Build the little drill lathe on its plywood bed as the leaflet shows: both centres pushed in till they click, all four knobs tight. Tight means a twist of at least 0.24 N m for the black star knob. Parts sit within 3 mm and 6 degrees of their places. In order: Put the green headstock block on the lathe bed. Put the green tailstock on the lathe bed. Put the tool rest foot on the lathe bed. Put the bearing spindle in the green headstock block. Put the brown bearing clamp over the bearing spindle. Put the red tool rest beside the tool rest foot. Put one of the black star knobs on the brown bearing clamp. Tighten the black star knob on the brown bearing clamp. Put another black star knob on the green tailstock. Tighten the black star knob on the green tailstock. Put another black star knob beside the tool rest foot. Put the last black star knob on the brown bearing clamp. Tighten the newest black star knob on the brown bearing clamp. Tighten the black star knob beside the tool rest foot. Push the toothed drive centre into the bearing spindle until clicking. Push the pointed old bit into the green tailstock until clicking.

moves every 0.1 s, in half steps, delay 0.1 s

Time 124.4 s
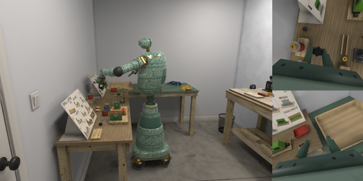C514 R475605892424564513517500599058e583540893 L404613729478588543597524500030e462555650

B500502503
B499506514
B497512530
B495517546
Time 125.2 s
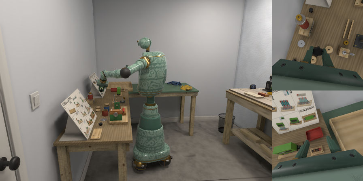C514 R449605863423564497496500600058e551540885 L413613689470588537595524520030e489555620

B492526566
B493522558
B495518546
B497513532
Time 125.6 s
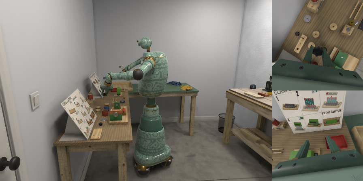C514 R431605832425564483478500597058e529540874 L428613654464588532590524537030e514555603

B499506516
B500504510
B502508519
B503514534
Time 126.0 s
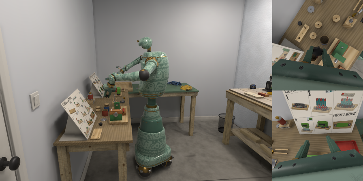C514 R426605824426564478472500596058e522540870 L433613646462588529588524542030e521555598

B503519548
B504524560
B504527567
B504528570
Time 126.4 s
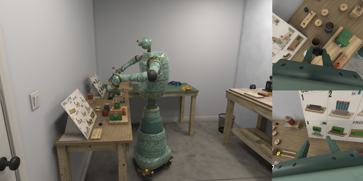C514 R413605794430564467458500591058e498540854 L448613620458588523580524555030e544555586

B504527569
B504525564
B503522554
B503517542
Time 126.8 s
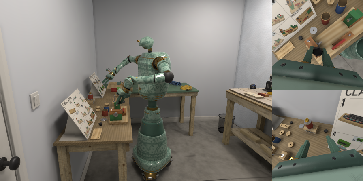C514 R404605756438564454441500581058e476540832 L471613591454588515568524570030e571555577

B502511527
hold
hold
hold
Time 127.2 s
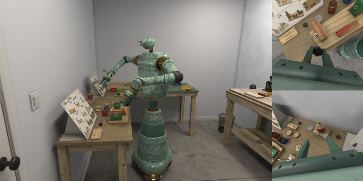C514 R402605742441564451436500577058e471540826 L481613583453588512563524574030e578555576

hold
hold
L495504504496512495500
L488506514491526489500
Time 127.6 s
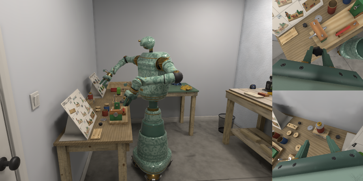C514 R402605743441564450436500577058e471540826 L481613583454588512564524573030e577556576

L486508517487530487500
L486508514487530487500
L487508513490530486500
L487506513490530486500
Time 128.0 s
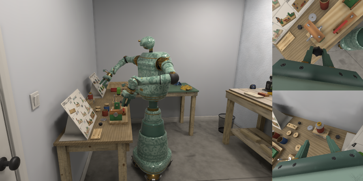C514 R402605743441564451436500577058e472540826 L477615586465593513581522555030e567558576

L487506513489530488500
L487506513489530488500
L487508513489530488500
L487508513489530488500
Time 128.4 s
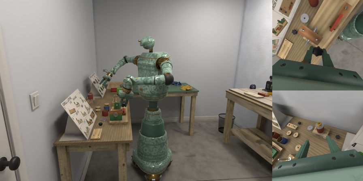C514 R402605743441564451436500577058e472540826 L474616589477597512593517534030e558560577

L487506513487530487500
L488506511487530487500
L488508511489530488500
L486506510489530488500
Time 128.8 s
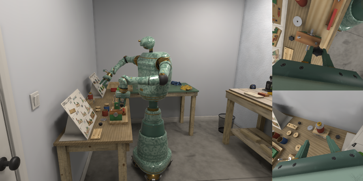C514 R402605743441564451436500577058e472540826 L471618591489599507599510510030e548560579

L485506512489530488500
L486504510489528488500
L493504507494518491500
hold
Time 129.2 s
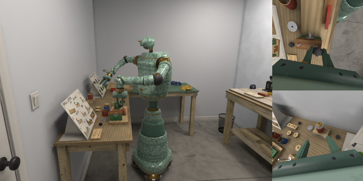C514 R402605743441564451436500577058e472540826 L468620594499600501599501489030e540560582

hold
hold
hold
L500502500499492502500
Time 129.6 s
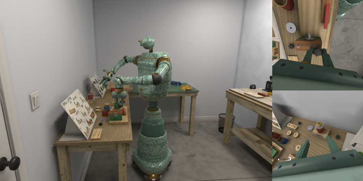C514 R402605743441564450436500577058e472540826 L468620594500600501599500488030e540560582

L503506499499484502500
L503508499499480502500
L503508499502480501500
L503508499502488501500
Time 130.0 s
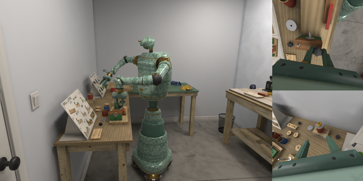C514 R402605743441564450436500577058e472540826 L469621593499600500600501499030e541561582

L502510501500496500500
L500512500
L500512500500506500500
L502506501500544500500
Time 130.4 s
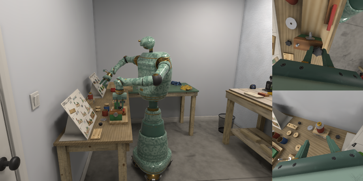C514 R402605743441564450436500577058e472540826 L469624593499600500600501502030e541562582

L502500501499586502500
L502500501499606502500
L502500501499608502500
L502500501499608502500
